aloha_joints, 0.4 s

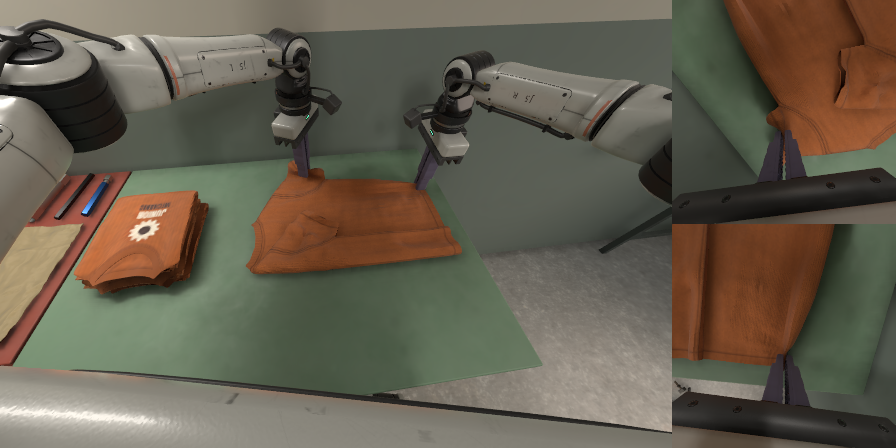R joints 93 21 -100 56 -84 81 -68, 620 -173 822, 6 2 -100, 97 22 6, 4. L joints 98 13 -108 53 -76 80 -66, 619 130 844, 6 1 -100, -97 23 -6, 5. Torso joints 274. Base. Head 5 52. Camera 145 6 1236, 61 5 -79, 9 -100 0
[1.715, 0.224, -1.883, 0.916, -1.335, 1.398, -1.149, 0.04, 1.615, 0.359, -1.740, 0.977, -1.473, 1.406, -1.179, 0.03, 0.274, 0.000, 0.000, 0.000, 0.086, 0.908]

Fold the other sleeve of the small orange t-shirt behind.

[1.833, 0.304, -1.912, 1.178, -1.360, 1.379, -0.827, 0.06, 1.652, 0.466, -1.743, 1.187, -1.520, 1.348, -1.072, 0.00, 0.275, 0.000, 0.000, 0.000, 0.083, 0.908]
